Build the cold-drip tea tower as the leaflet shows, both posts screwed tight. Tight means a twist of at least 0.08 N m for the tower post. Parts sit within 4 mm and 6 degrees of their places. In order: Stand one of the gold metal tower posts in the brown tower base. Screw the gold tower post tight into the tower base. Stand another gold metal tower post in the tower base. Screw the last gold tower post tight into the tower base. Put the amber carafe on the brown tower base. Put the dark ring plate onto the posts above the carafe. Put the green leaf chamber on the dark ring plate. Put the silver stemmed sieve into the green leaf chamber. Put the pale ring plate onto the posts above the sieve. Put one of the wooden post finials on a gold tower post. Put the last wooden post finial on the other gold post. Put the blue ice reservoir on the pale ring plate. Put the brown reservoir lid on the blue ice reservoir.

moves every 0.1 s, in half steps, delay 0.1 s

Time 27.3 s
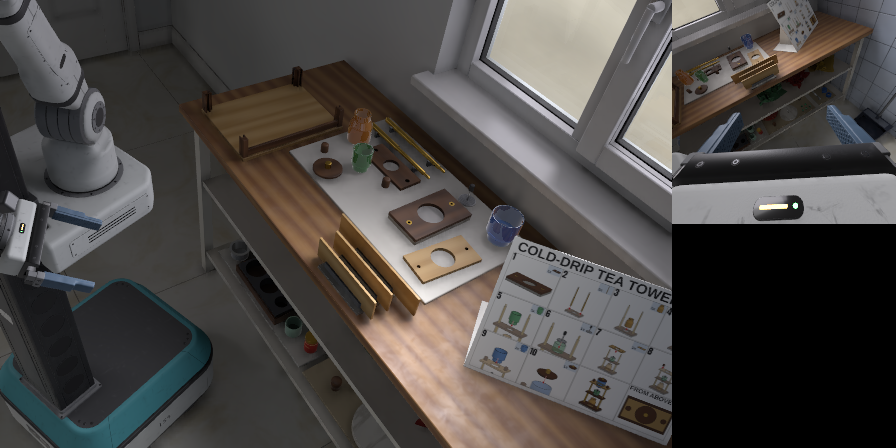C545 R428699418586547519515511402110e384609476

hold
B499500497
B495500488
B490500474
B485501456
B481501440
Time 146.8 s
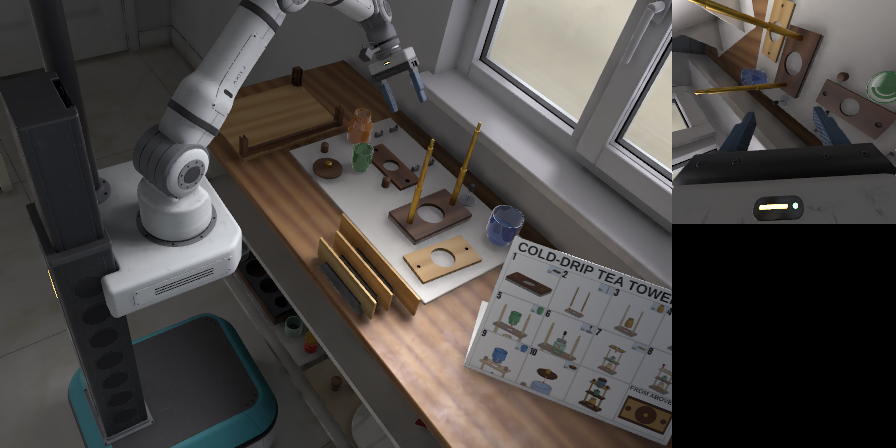C545 R570721575548572451430566528075e490633540

R479512525478468513500
R479514527478468511500
R479516529478468511500
R477516529480468511500
R477516529478468511500
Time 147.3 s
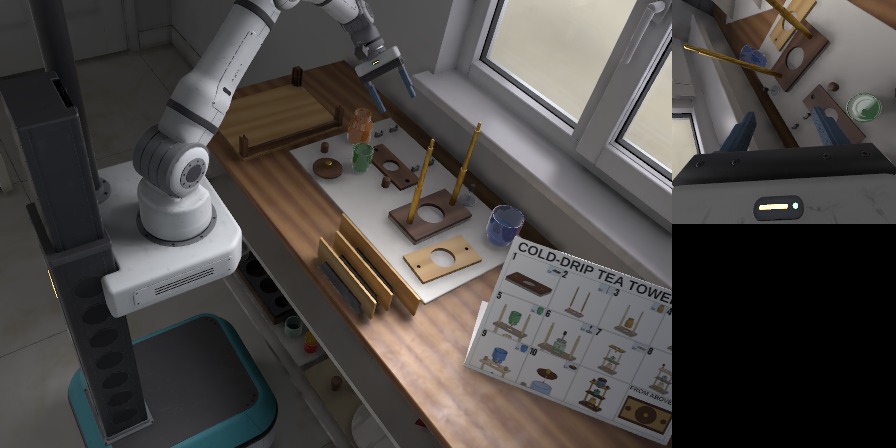C545 R564724582555568452421561495075e487635545

R477518529478466511500
R477518531478466511500
R477518531478468511500
R477518533478468509500
R477520533476468509500
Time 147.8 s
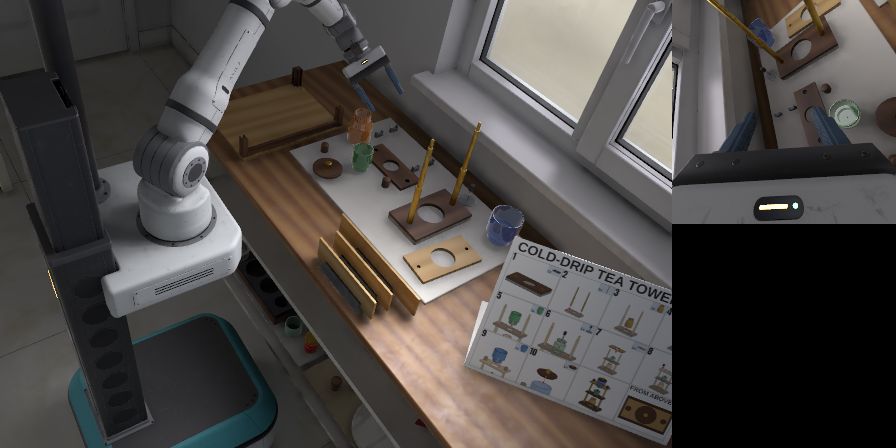C545 R558729589562565457422549461075e483637549

R475520533476468509500
R475520535476468509500
R475520537478468509500
R475520537478468509500
R473522537476468507500
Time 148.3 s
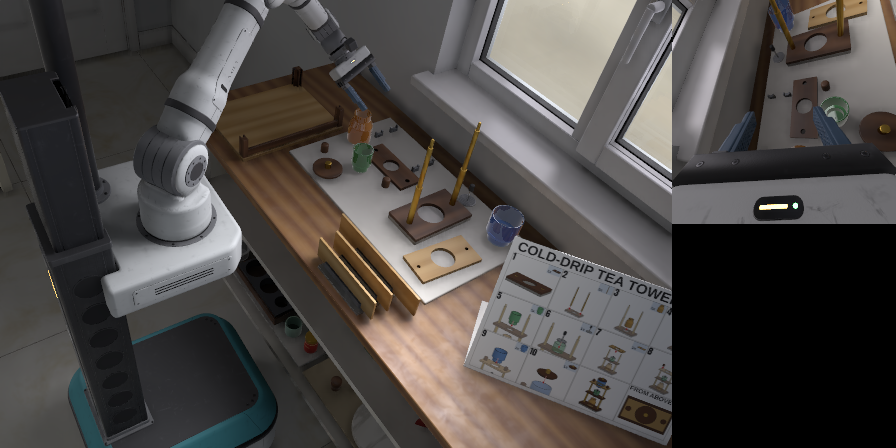C545 R552734598569562462434533433075e480640554

R473524537476468507500
R471524539476468507500
R473524539476468507500
R473524539476470505500
R475522537478472505500
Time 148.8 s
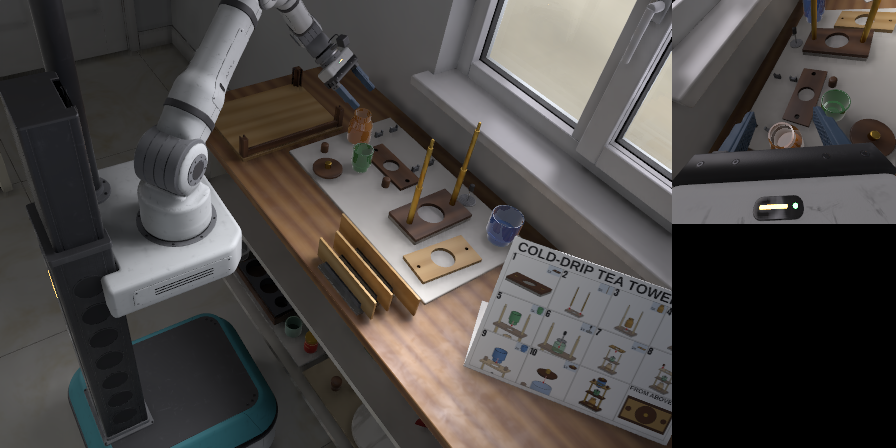C545 R545740607575559470454513412075e475644560

R479518529484478504500
R487512518490486502500
R494506508494492500500
hold
hold
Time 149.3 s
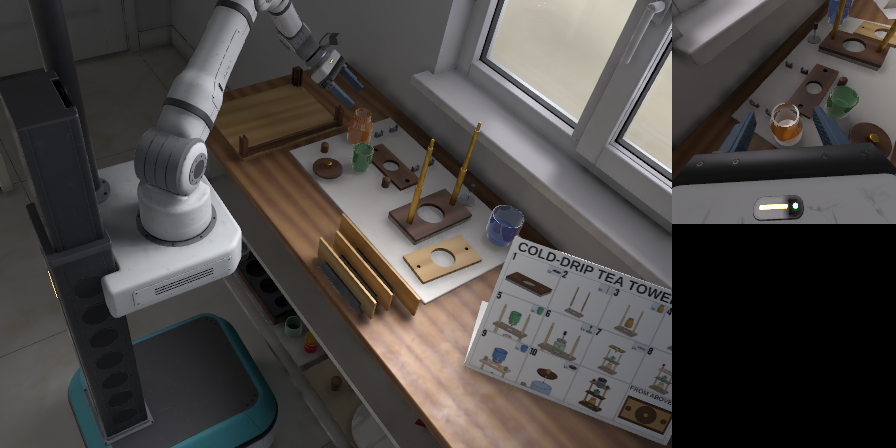C545 R541744613578557475469500405075e473648563

hold
hold
R504506498
R508514496
R516528494
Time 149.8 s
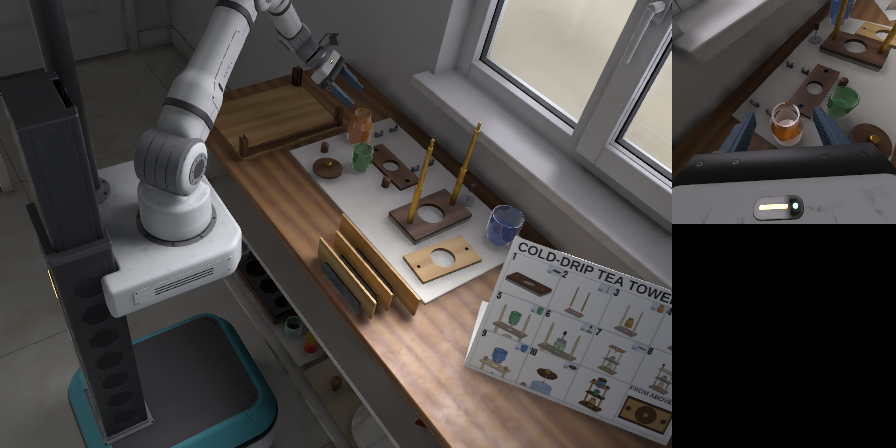C545 R542744613578557475470499405075e473648563

R524536493500500502500
R528540491
R526538489
R520532491502502500500
R516526494
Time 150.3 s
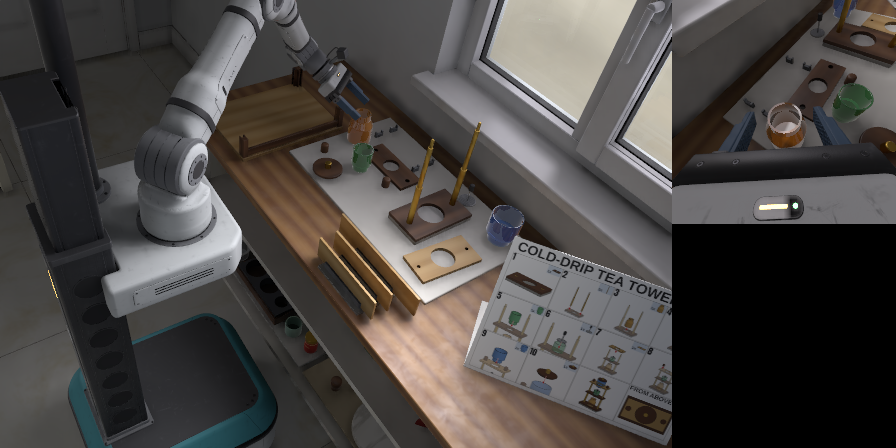C545 R547753611578558475470499405075e477653565

R512518498
R506512498
hold
hold
hold
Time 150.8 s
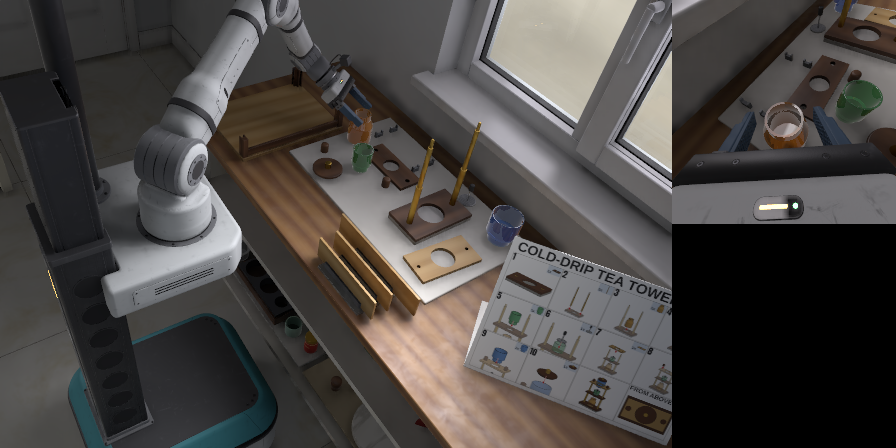C545 R549757611577558474469500405075e479656566

R500500500500500500460
R500500500500500500460
R500500500500500500460
R500498500500500500460
R500498500500500500460
R500498500500500500460
R500500500500500500460
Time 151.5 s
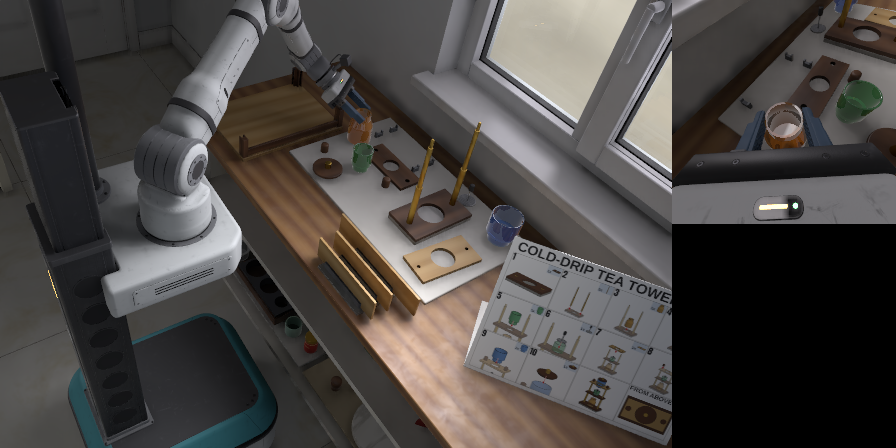C545 R549757611577558474469500405047e479656566

R500500500500500500490
R500500500500500500490
R500500500500500500490
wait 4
R500494500
R502486498
R506466492
R513450480500502500500
R525432463500506500500
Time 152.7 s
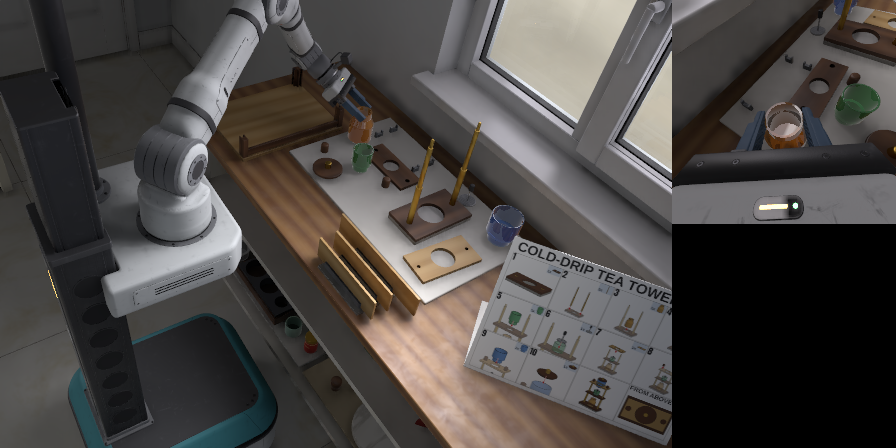C545 R550754610577558474469500405046e479654565

R537428447500508500500
R546434431500510500500
R550446419500512500500
R552464411500514500500
R553480404498514500500
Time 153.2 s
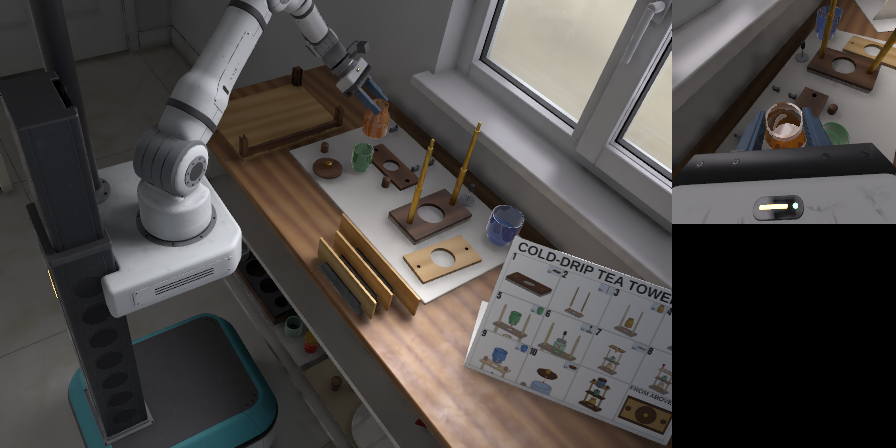C545 R559739596575558469463500407046e482641554

R551496403498516498500
R551508403500516498500
R549520403500516500500
R549526401500516500500
R549530403500516500500
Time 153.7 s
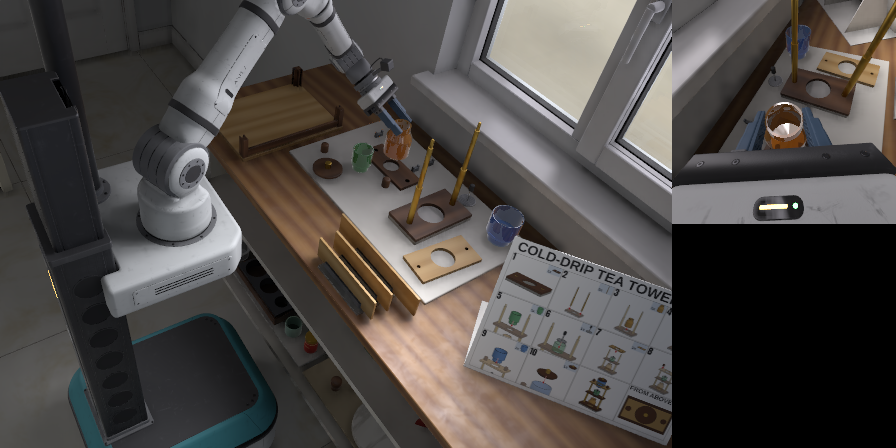C545 R572738572571558460451500413046e491637544

R549530403500516500500
R551528405500516500500
R551526405500518500500
R552522411498518500500
R550518421500518500500
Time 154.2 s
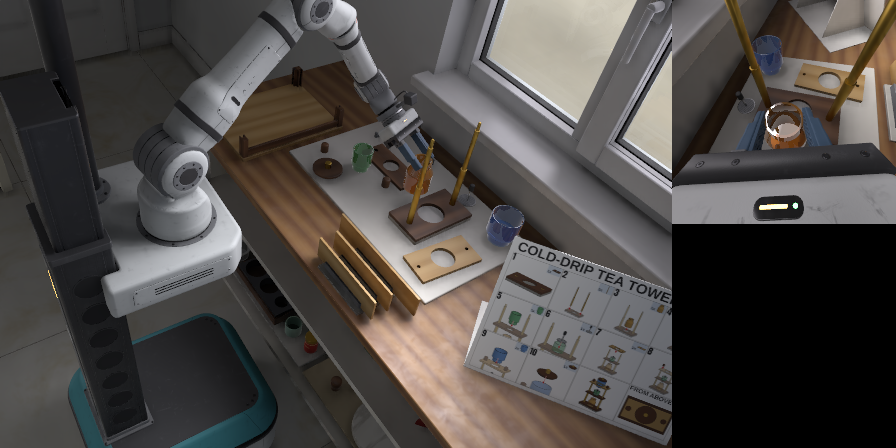C545 R585745548564558450439500421046e503640537

R540512441500512500500
R527508461500508500500
R513502482
hold
hold
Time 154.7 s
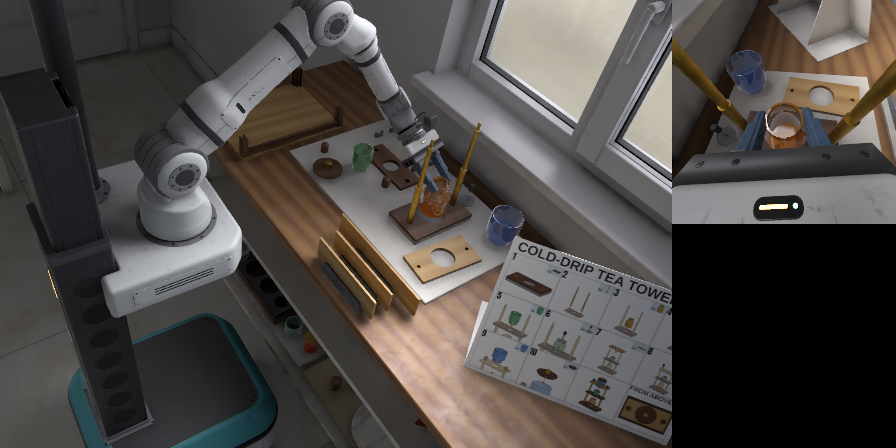C545 R594749535559558444431499427046e510644532

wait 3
R500500500
R498504500
R498510500
R498514500
R500516500
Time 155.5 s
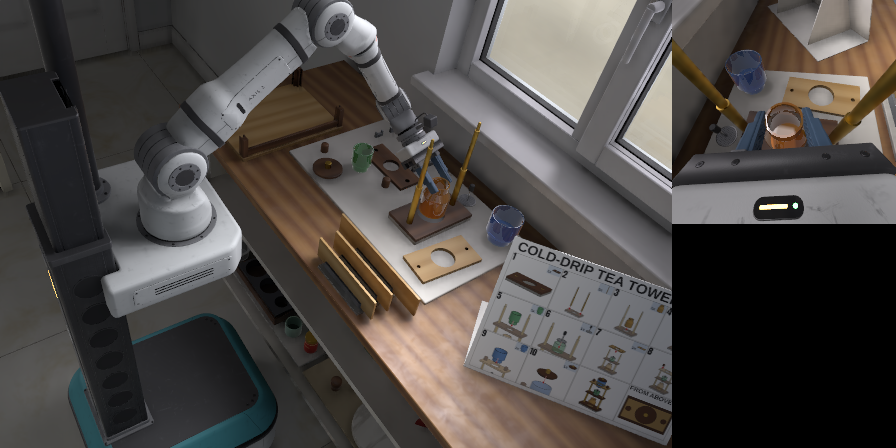C545 R594749535559558444431499427046e511645532

R500518500
R500518498
R500512500
R500508500
hold
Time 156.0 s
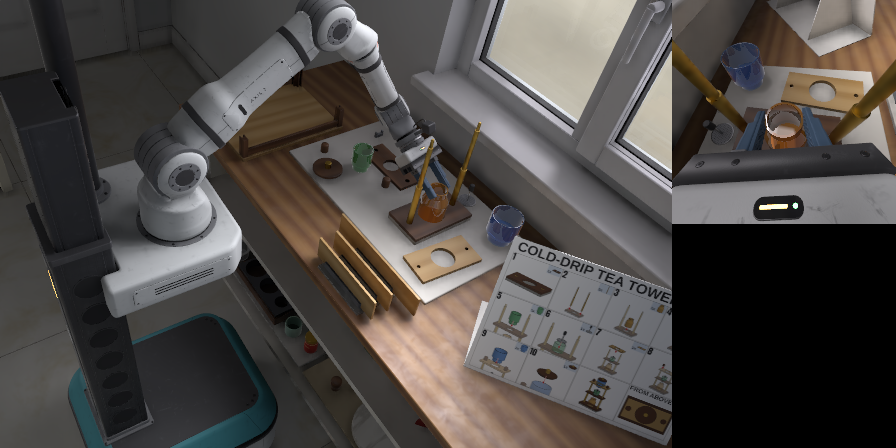C545 R594754535559558444431499427046e512647533

R498502500502500500500
hold
hold
R500502500500500500518
hold
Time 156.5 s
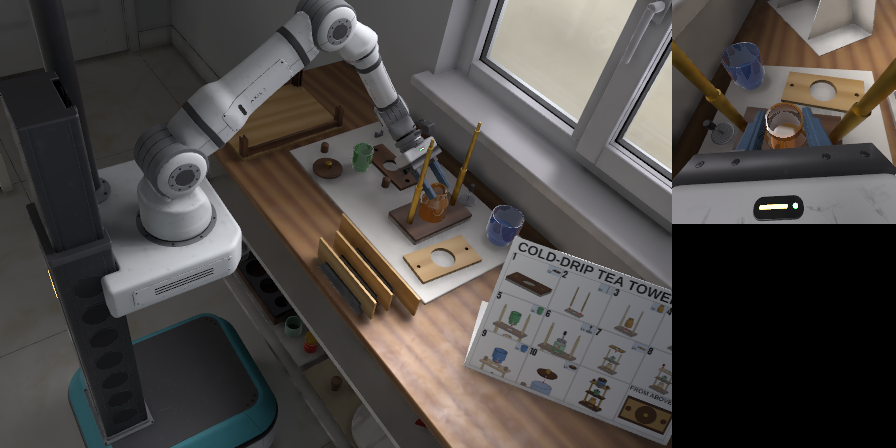C545 R594754535559558444431500427046e512647533

hold
hold
hold
hold
hold
R496494502
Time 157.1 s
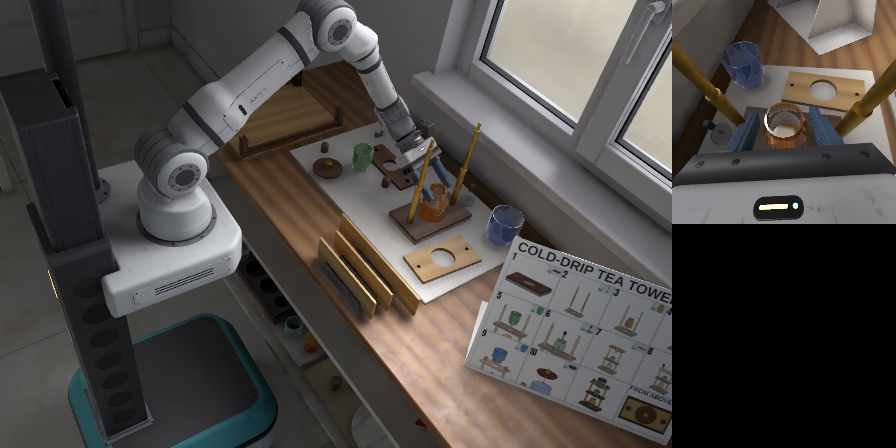C545 R594754535559558444431500427064e512648533

R492488506
R486478512
R482468516
R475452525
R469442531
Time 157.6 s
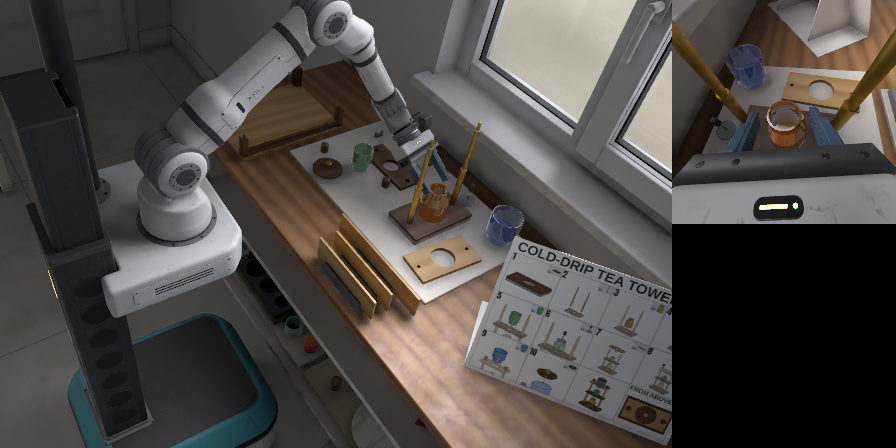C545 R591749537559558444431500427064e510645533

R463436535
R461438533
R469450527
R481464519
R490482510
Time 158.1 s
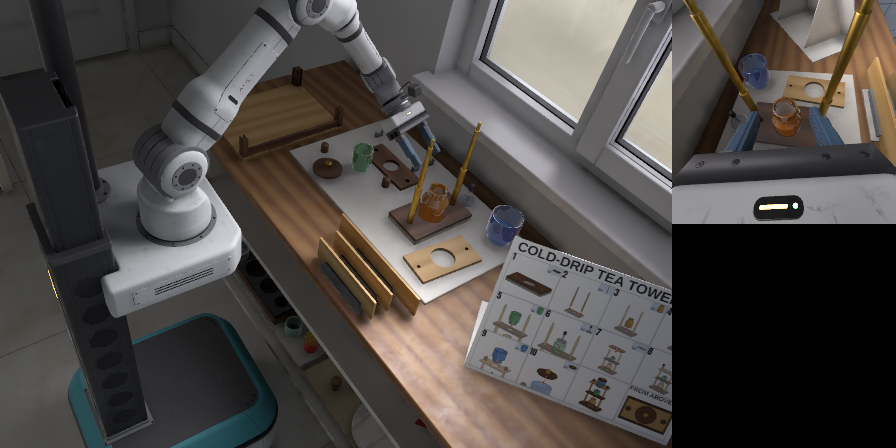C545 R583735545559558444431500427064e500636534

hold
hold
hold
R504496500502498504472
R508490500504492510500
R514478500506486518500
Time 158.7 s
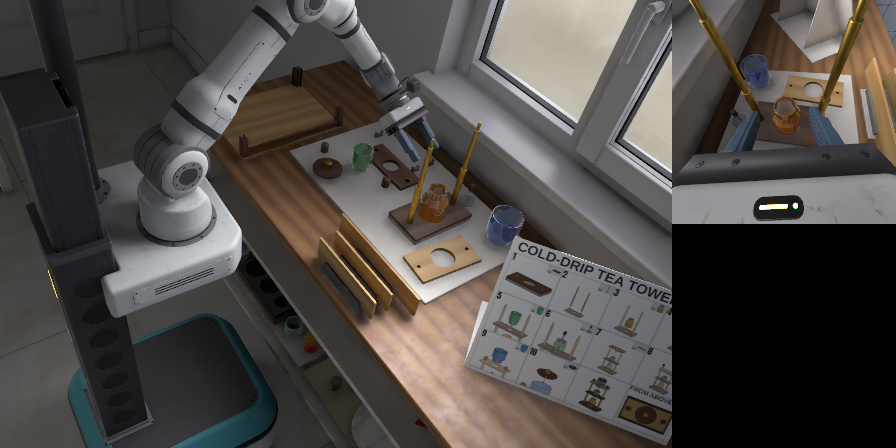C545 R582734546559559444432500427064e499634533

R518470502507480524500
R522462503509478528500
R526458501511476530500
R528454499511476530500
R528454499511474530500
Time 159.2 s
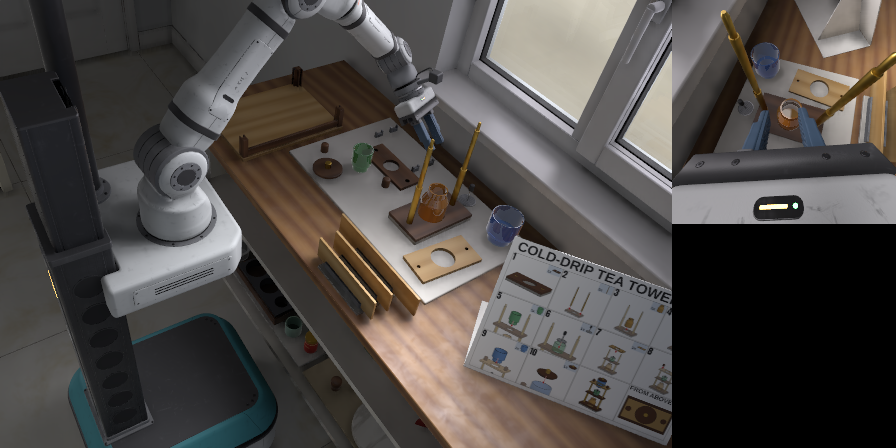C545 R587726546553573458445492417036e497628525

R528452499511474530500
R528452499511474530500
R530452499511474530500
R528456499509474530500
R528460499509474530500
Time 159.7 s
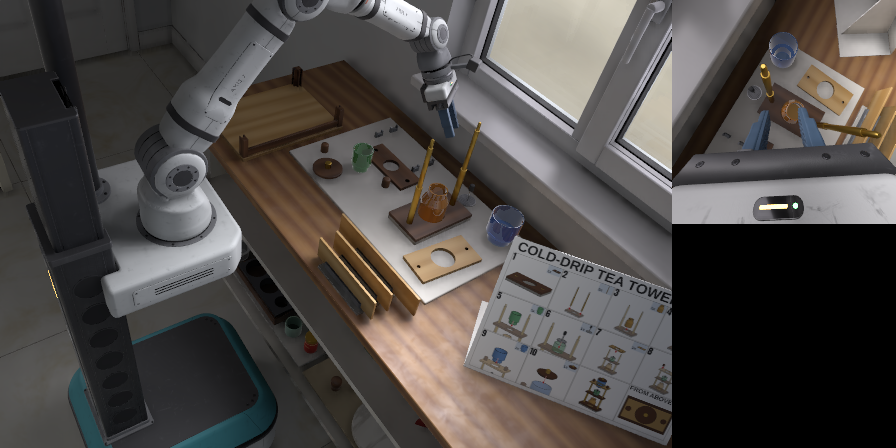C545 R594714546540589476467489406036e498624516

R528462499511474530500
R528468499511474530500
R528474497511472530500
R530482499511472530500
R532492499511474528500
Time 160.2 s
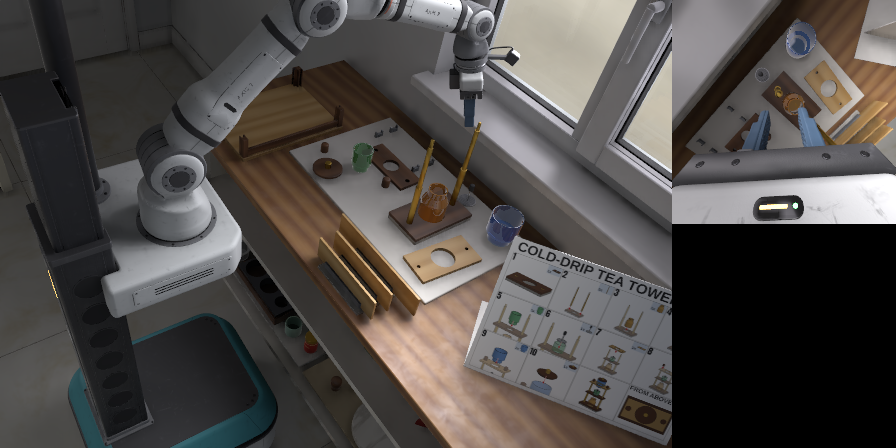C545 R601706546519598491492492401036e507630513

R528510499509478526500
R522528499507484520500
R512546500504490512500
R506558500502496506500
R502560500502498502500
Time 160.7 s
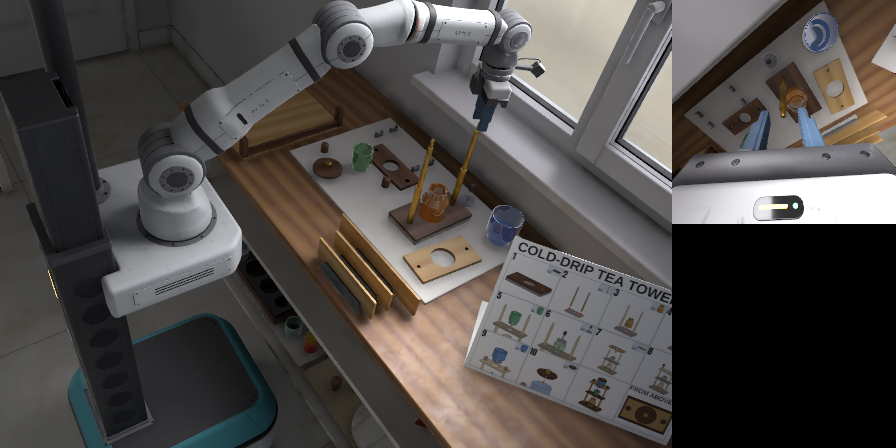C545 R607709546500600500509500400036e520644513

R500552500
R498536498
R498520498
R500510500
hold
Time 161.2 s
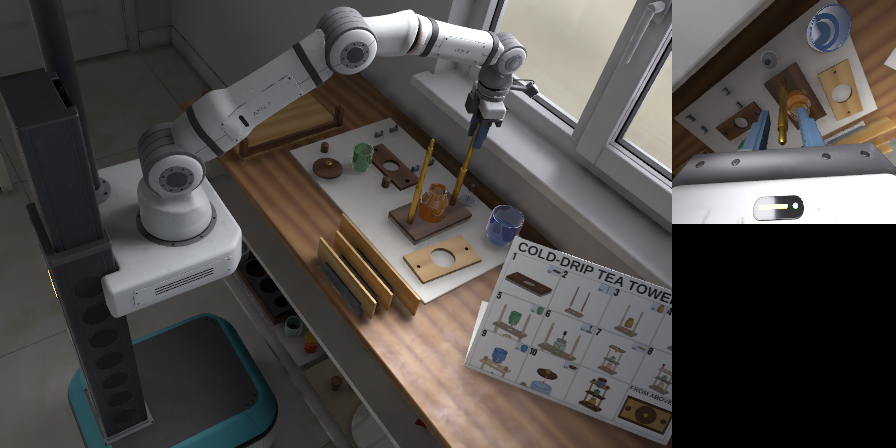C545 R607720546499600500510501401036e522646513

hold
hold
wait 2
R498498500500500500464
R496498500
hold
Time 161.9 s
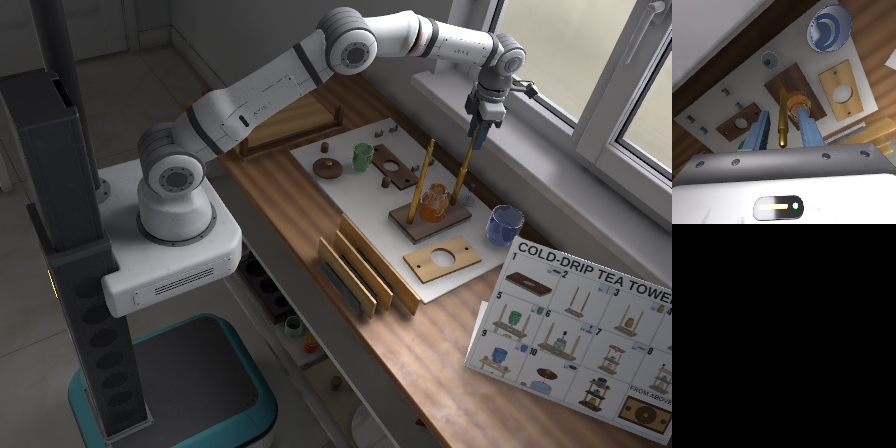C545 R607721546500600500510500401036e522646513

hold
hold
hold
hold
R500500500500508500500
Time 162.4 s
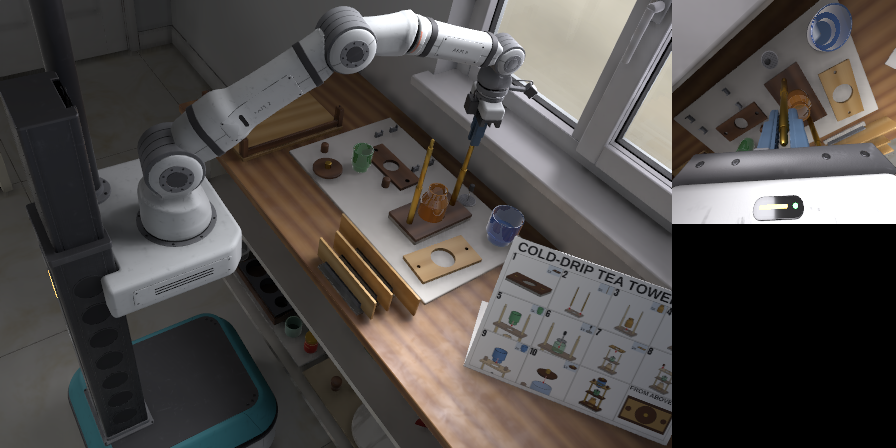C545 R607721546500600500510500401012e522646513

R500500500500546500500
R500500500500588500500
R498502500500614500500
R498502500500620500500
R498502500500622500500
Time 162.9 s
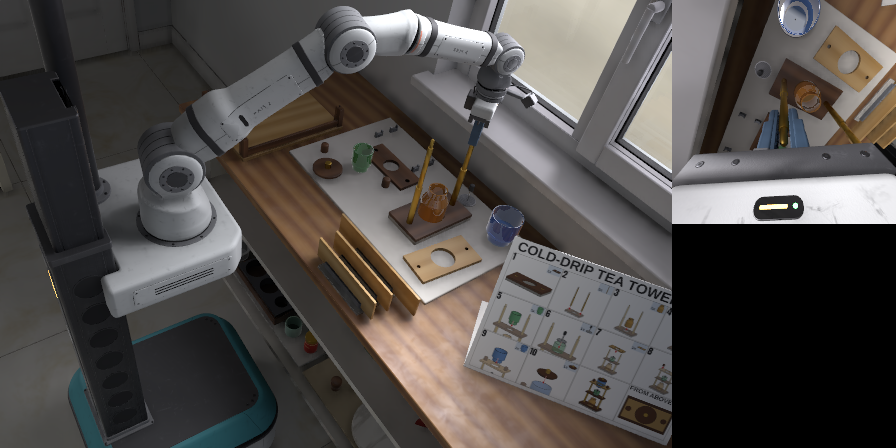C545 R607721547500600500453500412012e522646513

R500502498500622502500
R500502498502620500500
R500502498500620500500
R498502498500622500500
R498502500500622500500
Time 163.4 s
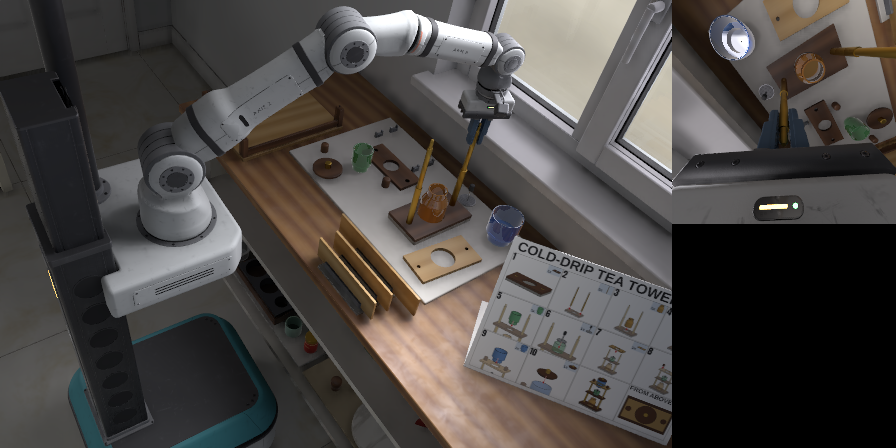C545 R607721546500600500400500495012e522646513

R498502500500622500500
R498502500500622500500
R498502500500620500500
R498502500500620500500
R498502500500620500500
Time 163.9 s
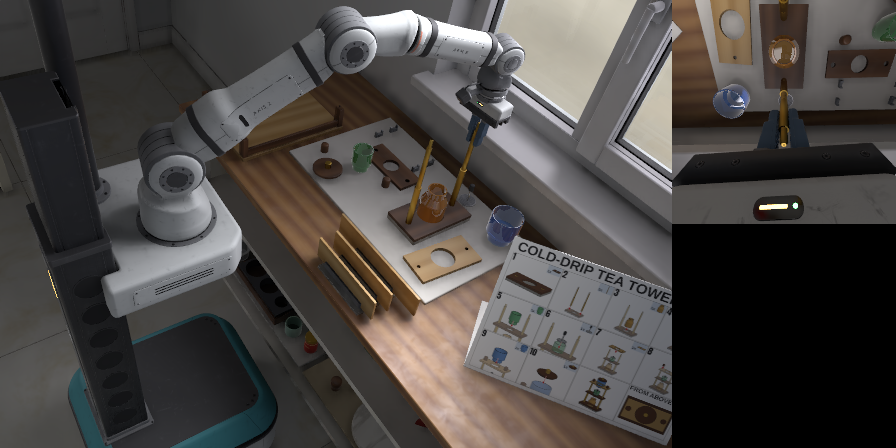C545 R607721546500600500445500584012e522646513

R498502502500622500500
R500500502500622500500
R500500502500622500500
R500500502500620500500
R500500502500620500500
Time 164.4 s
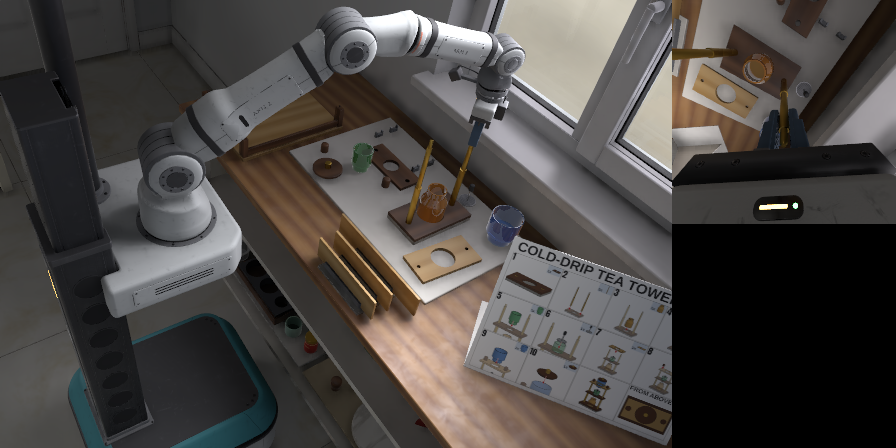C545 R607721546499600500545500590012e522646513

R500500502500622500500
R500500500500622500500
R500500500500620500500
R500500500500620500500
R500502500500622500500
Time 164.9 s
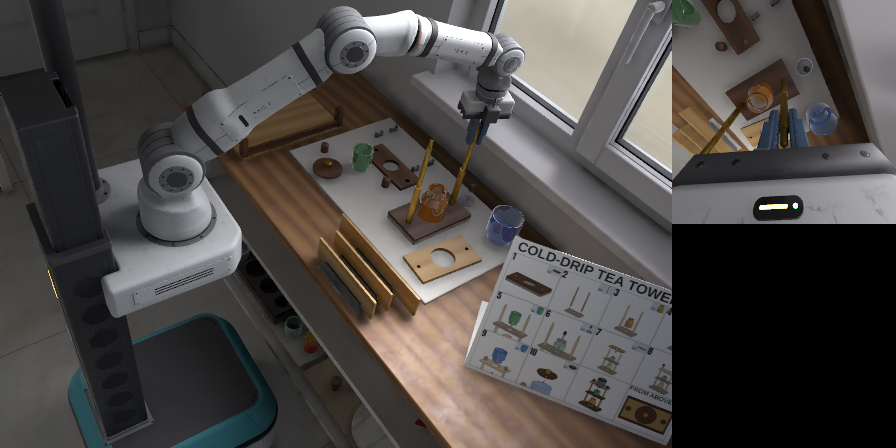C545 R607721546499600501600500508012e522646513

R500502500500622500500
R500500500500622500500
R500500500500614502500
R500500500500576502500
hold
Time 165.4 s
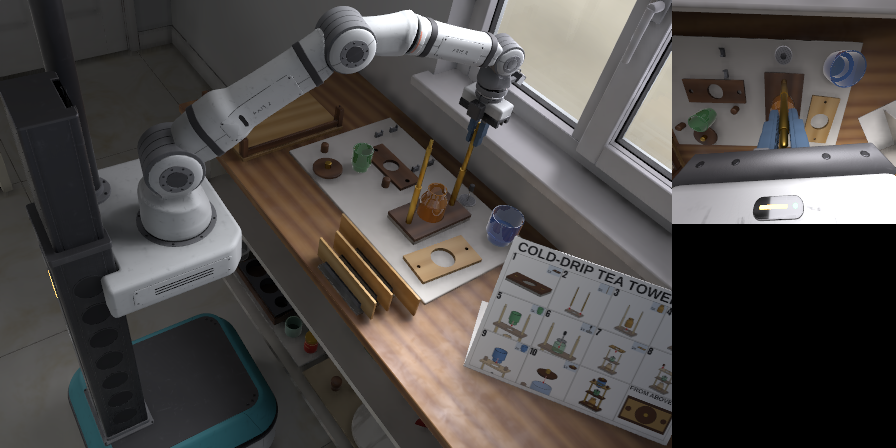C545 R607721547500600500560500420012e522646513

R498500500500506500500
hold
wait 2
R500500500500500500525
hold
hold
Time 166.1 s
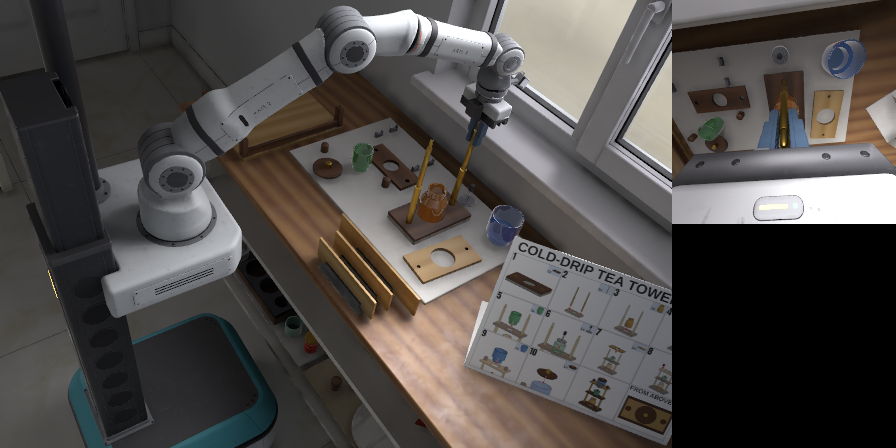C545 R607721547500600500556500417012e522646513

hold
hold
hold
R500494498
R500486498
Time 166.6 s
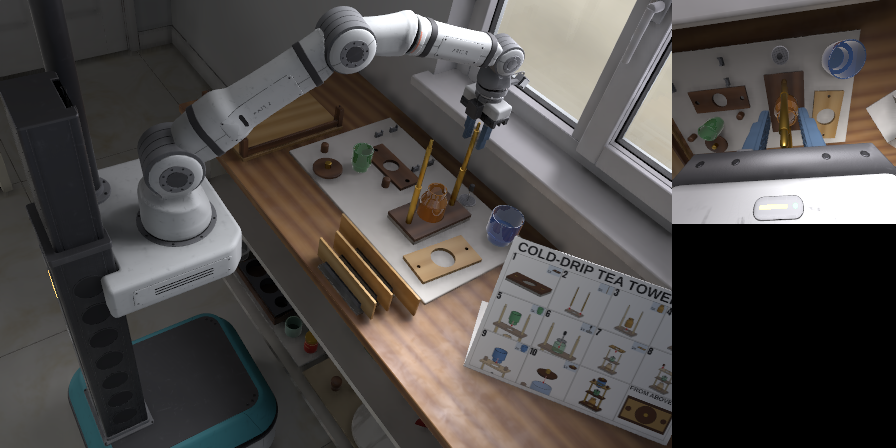C545 R607721547500600500555500417037e522646513

R500470500
R500452500
R500440500
R500436500
R500444500
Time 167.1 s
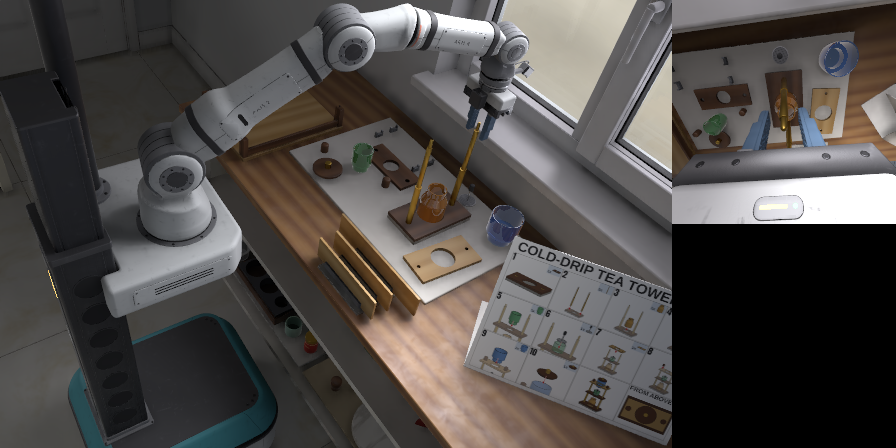C545 R607713546500600500556500417037e521644513

R500458500
R498476500
hold
R500496500
hold
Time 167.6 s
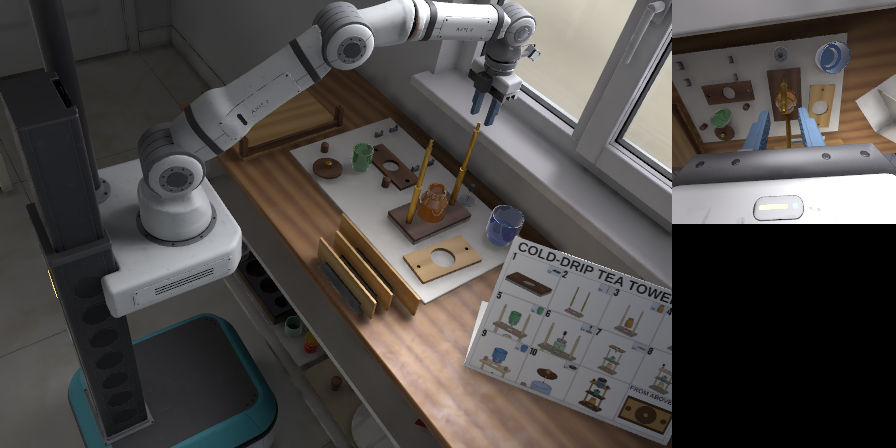C545 R607704546500600500556500417037e520644513

hold
R500500500500494500540
R498500500500488500540
R498500500500478498540
R496500500498470498540
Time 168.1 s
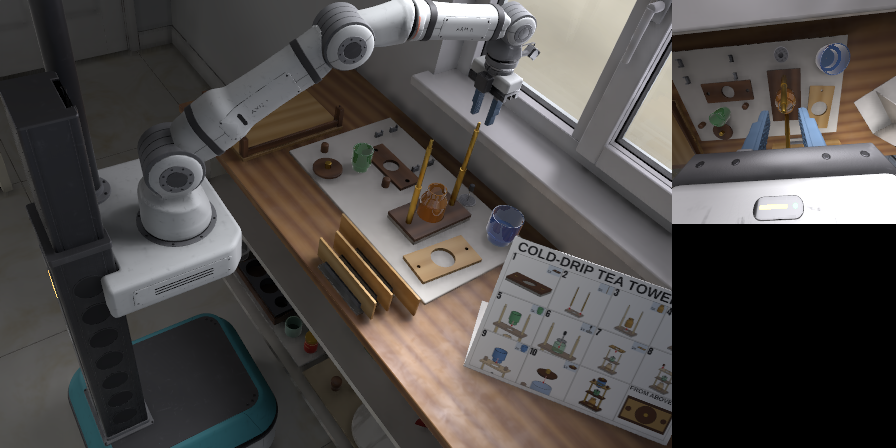C545 R607704546500600500559500419042e520644513

R496500500498462498536
R496502500498460498500
R496502500500460498500
R494502502498460498500
R494504502498460498500
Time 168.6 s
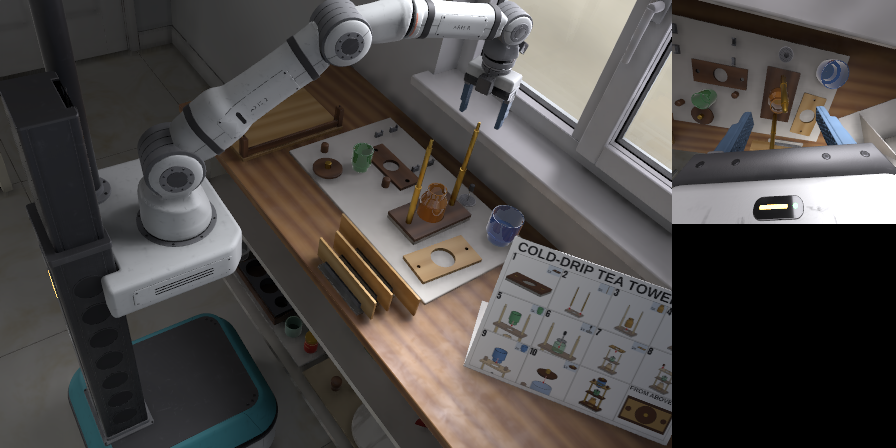C545 R606704547502600500580498441086e519642513

R494504502498460498500
R494504500498460498500
R492506502498458500500
R494508504498458500500
R494508504498460500500
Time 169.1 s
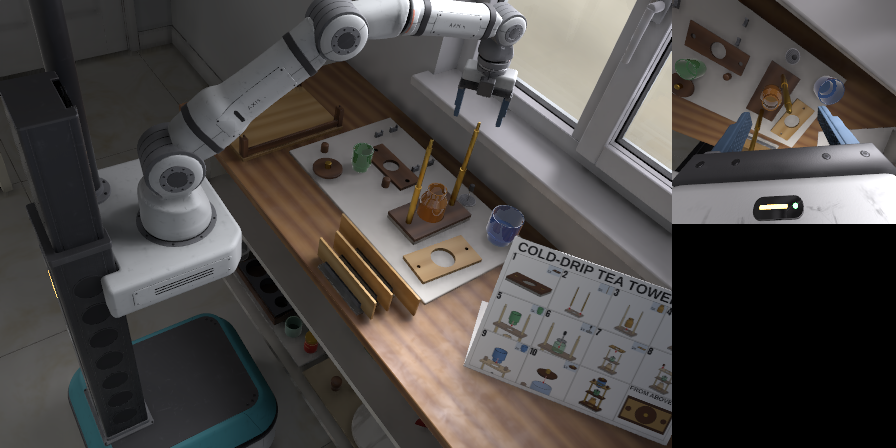C545 R604705547503600499596496472086e517639513

R494508502496460498500
R492508502496460498500
R492510504498460500500
R492510502498460500500
R492512502496460500500
